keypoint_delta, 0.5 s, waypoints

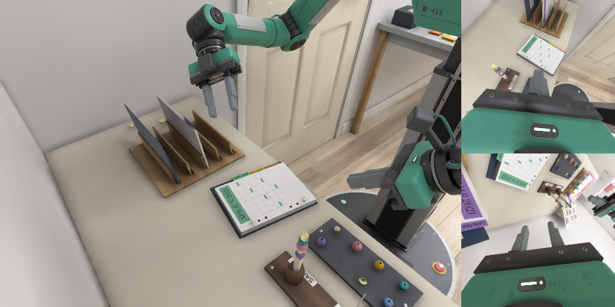R -26 381 568, 18 58 -79, 89 -44 -12, 41. L 209 396 360, -58 67 47, 63 0 77, 0. Base. Camera 617, -1 67 74, 100 2 0

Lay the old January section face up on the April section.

R388488540557510518549534567 L500500500502500504497500497 B500500500
